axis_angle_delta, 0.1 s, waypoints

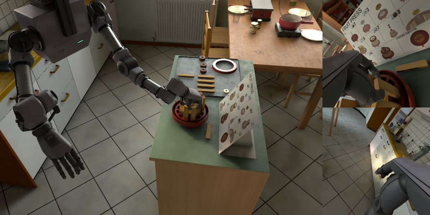R 592 -425 1182, 0 0 -100, 100 0 0, 96, tips 15 -12 123, 26 105 124, 5 106 125, -16 106 122, -40 102 103. L 662 293 948, -9 13 -99, -57 -82 -5, 12, tips 15 -27 124, 22 -63 126, 5 -45 64, -12 -43 57, -28 -40 52. Base. Camera 1206 -638 1929, -47 57 -67, 78 62 -3

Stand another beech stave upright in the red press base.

right position: 0.0 0.0 0.0
left rotation: -0.28 -0.79 -0.55 0.6; gripper: 0.0; thumb: 0.1 -0.3 -0.1; index: 0.0 0.3 -0.1; middle: 0.0 0.1 0.1; ring: 0.0 0.0 0.0; little: 0.0 0.0 0.0
